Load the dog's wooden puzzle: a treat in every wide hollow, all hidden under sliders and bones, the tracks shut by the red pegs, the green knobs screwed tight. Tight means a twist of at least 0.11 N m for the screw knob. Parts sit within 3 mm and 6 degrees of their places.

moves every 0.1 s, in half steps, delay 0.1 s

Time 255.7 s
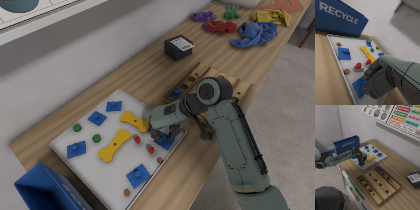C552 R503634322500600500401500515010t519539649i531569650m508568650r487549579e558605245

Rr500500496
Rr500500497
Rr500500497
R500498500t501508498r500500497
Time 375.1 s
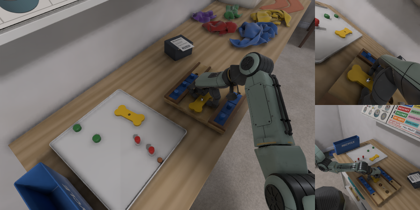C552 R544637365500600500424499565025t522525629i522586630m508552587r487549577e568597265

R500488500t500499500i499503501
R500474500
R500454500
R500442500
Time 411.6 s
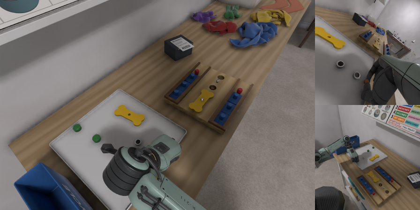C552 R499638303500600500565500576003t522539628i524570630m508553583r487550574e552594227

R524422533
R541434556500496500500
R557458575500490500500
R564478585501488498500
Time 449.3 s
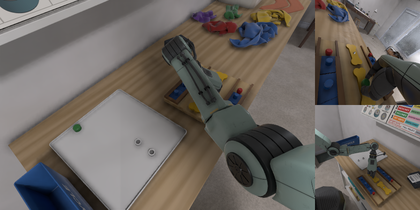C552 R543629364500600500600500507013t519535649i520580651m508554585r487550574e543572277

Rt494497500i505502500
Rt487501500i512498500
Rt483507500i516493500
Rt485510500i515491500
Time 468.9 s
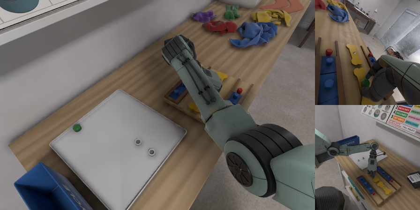C552 R543628364500600500600500507017t519532648i521582651m508554585r487550574e543572278

Rt483507500i516494500
Rt484509500i514491500
Rt493510500i507491499
Rt503511499i499490498
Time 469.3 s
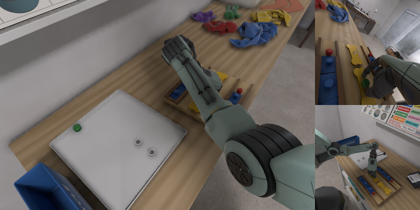C552 R543628364500600500600500507008t500538648i538576651m508554585r487550574e543572278

Rt510512499i494488497
Rt511507500i494491498
Ri495493498
Rt510505500i494494498
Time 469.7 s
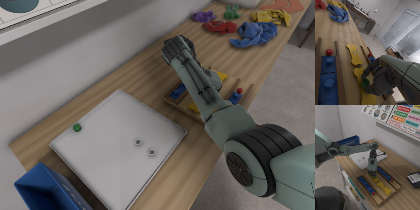C552 R543628364500600500600500507000t503543648i536570650m508554585r487550574e543572278

Rt511506499i494494498
Rt512506498i493494497
Rt513507497i493494497
Rt513508497i492493497
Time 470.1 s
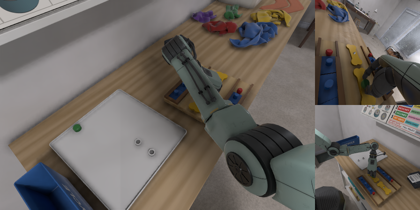C552 R543628364500600500600500507006t508539649i531575651m508554585r487550574e543572278

Rt512509497i493491497
Rt511510497i495490497
Rt504499500i496500500
Rt501496500i498503500
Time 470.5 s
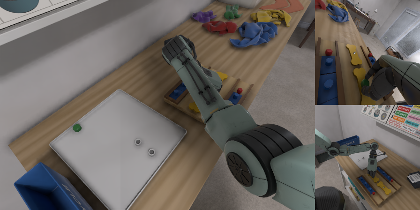C552 R543628364500600500600500507011t519536649i521579651m508554585r487550574e543572278

Rt500494500i500504500
Rt497496499i503503499
Rt490500500i509500500
Rt484505500i515495500
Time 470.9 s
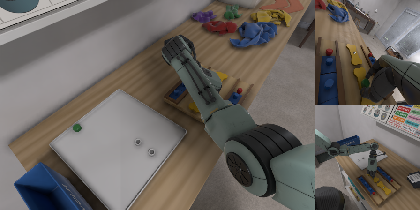C552 R543629364500600500600500507018t517531648i522583650m508554585r487550574e543572278

Rt483509500i516491500
Rt490510499i510491499
Rt499511500i501490499
Rt507512499i495489498
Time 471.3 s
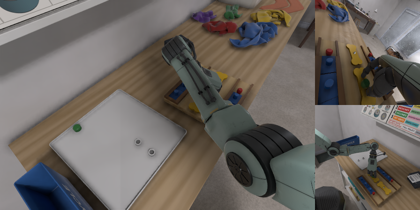C552 R543629364500600500600500507005t500540648i539574650m508554585r487550574e543572278

Rt510511499i493489497
Rt510506500i495493498
Rt510505500i495494498
Rt511505499i494495497
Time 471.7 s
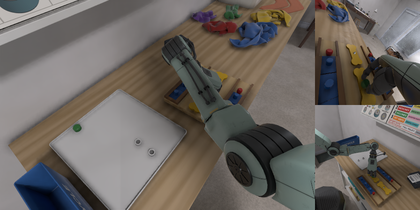C552 R543628364500600500600500507000t503543648i535570650m508554585r487550574e543572278

Rt512505498i493495497
Rt513506498i493494497
Rt513507497i493493497
Rt513509497i493491497
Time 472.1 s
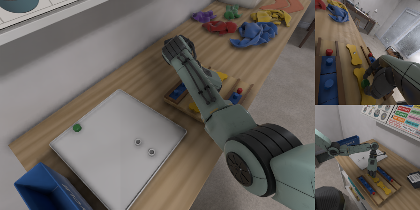C552 R543628364500600500600500507008t509538648i529576651m508554585r487550574e543572278

Rt512510497i494490497
hold
Rt503498500i498501500
Rt500495500i499504500
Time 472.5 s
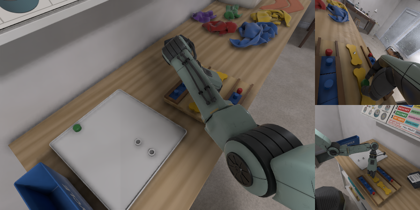C552 R543628364500600500600500507011t519536649i521579651m508554585r487550574e543572278

Rt499495500i501504500
Rt493497500i506502500
Rt486502500i513497500
Rt482507500i516492500
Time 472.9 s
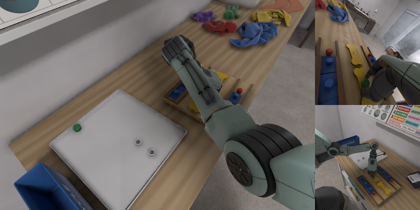C552 R543629364500600500600500507018t515531649i524583651m508554585r487550574e543572278

Rt487510500i513490500
Rt496510499i505491499
Rt505512499i497490498
Rt509512499i493489497
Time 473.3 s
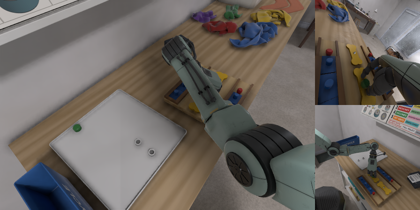C552 R543628364500600500600500507002t501542648i539572650m508554585r487550574e543572278

Rt510507500i495492498
Rt510506500i496494498
Rt510505499i495494498
Rt511505498i494495497
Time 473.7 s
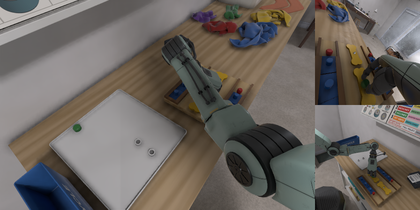C552 R543628364500600500600500507000t504543649i535571650m508554585r487550574e543572278

Rt513505498i493495497
Rt513506498i492494497
Rt514507498i492494497
Rt514507498i493492498
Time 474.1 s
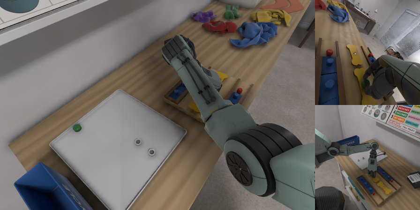C552 R543628365500600500600500507006t509540648i528575650m508554585r487550574e543572278

Ri495492498
Rt508507498i497492498
Rt504501499i498498499
Rt502493500i498505500
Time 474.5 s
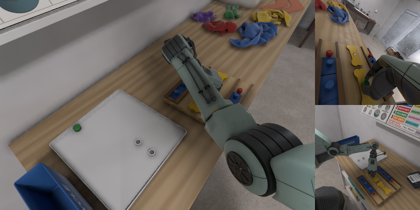C552 R543628365500600500600500507007t517539648i522576650m508554585r487550574e543572278

Rt502492501i499508500
hold
hold
hold
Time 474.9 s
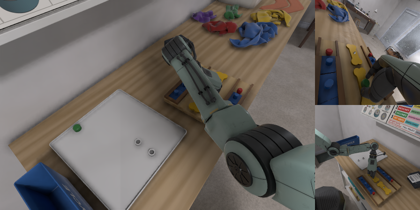C552 R543629364500600500600500507019t519531648i521583650m508554585r487550574e543572277

hold
Rm500500501
Rt500499500i499499500m500500502r500499504
R500500500m500500503r500499505
Rt500498500i499500500r500499505
Rt500496500i499502500
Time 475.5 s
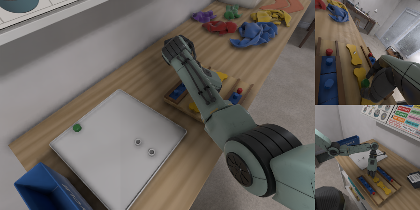C552 R543629364500600500600500507019t519530649i520583650m508554587r487549578e543572278

Rt501497500m500499502
hold
R500498500
R500486500
R500474500
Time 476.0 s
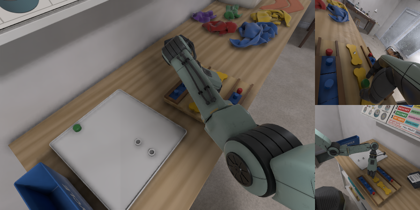C552 R543628364500600500600500507023t520527649i519585650m508553589r487549580e543572278

R500468500
R500468500
R500478500
hold
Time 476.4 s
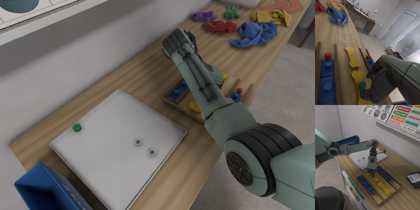C552 R543622364500600500600500507023t520527649i519585650m508553589r487549580e543572278

hold
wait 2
Rt500496501i501505501m499499504
Rt499485502i502515502m499503522
Rt500474502i505527501m498528549
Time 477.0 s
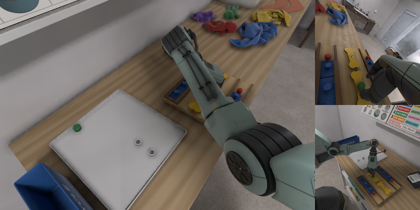C552 R543621364500600500600500507024t520526649i520586651m508553590r487549580e543572278

Rt501470500i506530499m499555555
Rt501474497i508522498m501568537
Ri507514497m502542513
Rm502525500
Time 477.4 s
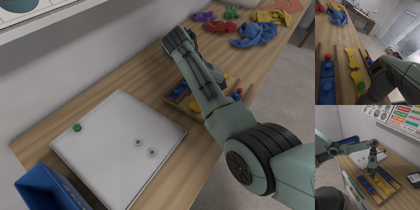C552 R543621364500600500600500507096t520495650i526619651m506601649r487549580e543572278

Rm501509499
hold
R500500500500498500500t500501500i500501500m500498500
R500496500500490500500t500504501i500497500m500493500
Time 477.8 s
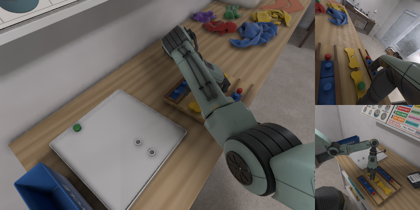C552 R543621364500600500600500507115t520488648i530622650m508625650r487549580e543572278

R500494500500478500500t500507501i500494500m500490500
R501494498500470500500t499509500i500491499m500489500
R501492498500468500500t499511500i500491499m500489500
R501494498501466498500t500511500i500490500m500489500
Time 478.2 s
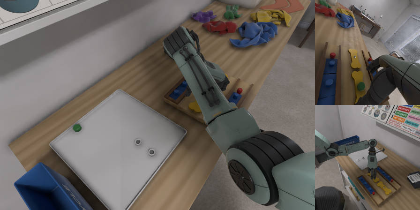C552 R543620364500600500598500522101t520495649i530615650m508615650r487549580e545575274

R500494500502466499500t500511500i500490500m500489500
R500494500502466501500t500511500i500489500m500489500
R500494500500466500500t500511500i500489500m500488500
R500496500500468500500t500511500i500489500m500488500
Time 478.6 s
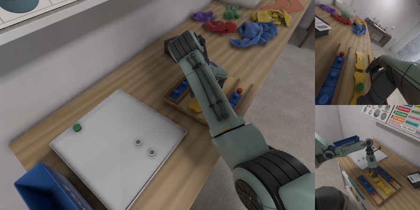C552 R543619364500600500589500546075t519508649i530602650m508602650r487549580e547580268

R500496500500468500500t500510500i500489500m500488500
R501496498500466500500t500510500i500494500m500495500
R501498496500466500500t500509500i500495500m500495500
R501504496500466500500t500499500i500499500m500499500
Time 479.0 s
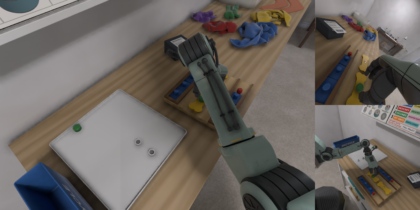C552 R543618364501600500574500567049t519521649i530590650m508588650r487549580e551583262

R502504501502466501500t500502499i500496499m500495499r500500498
R502506501501468502500t500501500i500498500m500499500r500499500
R500506500499468502500t500501500i500499500
R501506498500466500500t500505500i500498500m500499500r500500499
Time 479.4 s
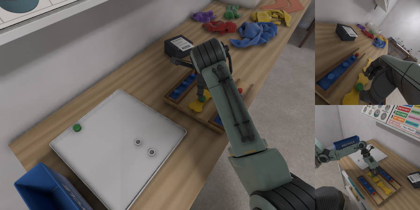C552 R543618364500600500554500584042t519524648i530586649m508584649r487549579e554586257

R501506498502468501500t500501500i500499500m500501500r500500501
R501510498502478501500t500503500m500499500r500501500
R502514501500488500500t500500501m500501500r500500501
R500510500
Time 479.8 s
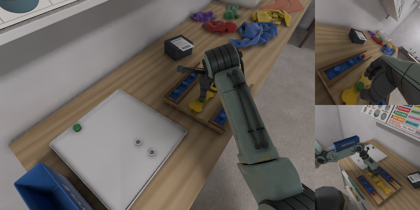C552 R543620364500600501534499594039t520527648i530585650m508585650r487548579e557588254

hold
Rt500500499
Rt500500499
hold
hold
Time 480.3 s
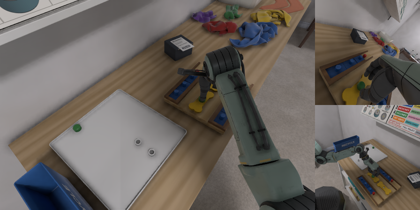C552 R543621364500600500532500595039t520527648i530585650m508585649r487548580e558588253

hold
R500512500
R500524500500498500500
R500530500
R502528501499500502500
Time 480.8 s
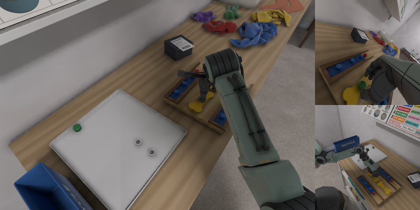C552 R543624364500600500532500595039t520527648i530585650m508585649r487548580e558588253

R502522499
R500512500
hold
R500502500
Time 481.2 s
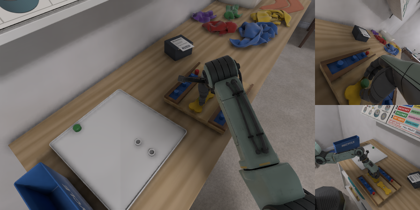C552 R544629364500600500532500595039t520527648i530585650m508585649r487548580e558589252

hold
hold
Rt500501500i500499500m500499500
Rt500504500i500496500m500496500
hold
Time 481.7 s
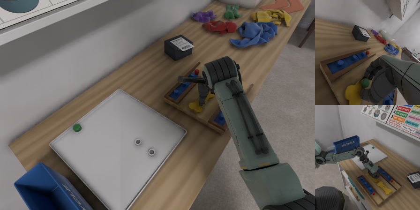C552 R544629364500600500532500595039t520527648i530585650m508585649r487548580e558589252

Rt500504500i500496500m500496500
Rt500503500i500496500m500496500
Rt500503500i500496500m500496500
Rt500503500i500496500m500496500
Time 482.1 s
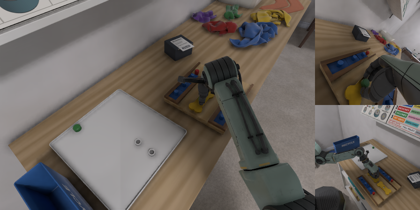C552 R544629364500600500532500595029t520532648i530580650m508580650r487548580e558589252

Rt500503500i500495500m500496500
Rt500503500i501500500m500496500
Rt499500500i500499500m500499500
Rt500507499i500496499m500497499r500500499
Rt501513496i499492498m500494497r500500496
Ri499493498
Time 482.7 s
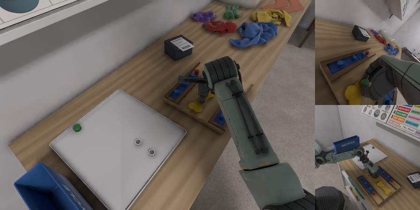C552 R544629364500600500532500595023t520534649i531577650m508577650r487548579e558589252

Rt501513497i499492498m500493498r500500496
Rr500500497
Rt501513497m499493498r500500497
Rr500501497
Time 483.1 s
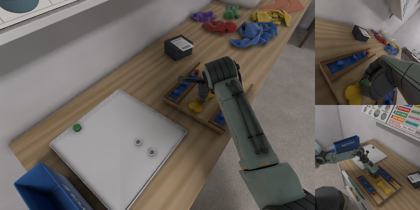C552 R544629364500600500532500595021t520535648i531576650m508576650r487548574e558589252

R500498500500504500500t501514496m499492497r500501497
R500498500500528500500i498492498r500501497
R500500500500552500500t501515496r500501497
R500500500500564500500t503515496r500501497
